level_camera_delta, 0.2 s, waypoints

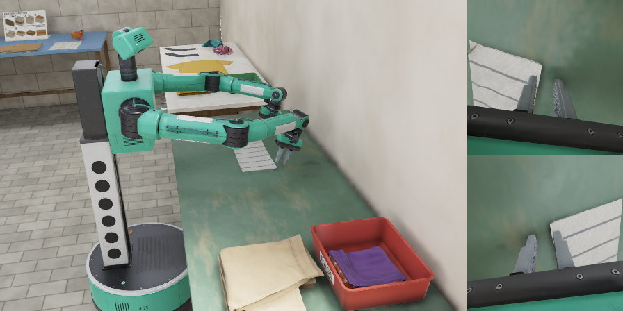R 187 936 1809, -37 93 -7, -92 -37 -15, 24. L 130 934 2144, -36 93 -6, 92 37 16, 24. Base. Camera 968, -1 45 89, 100 3 0

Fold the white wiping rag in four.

R503491502501500495500 L503492500500500495500 B500500500
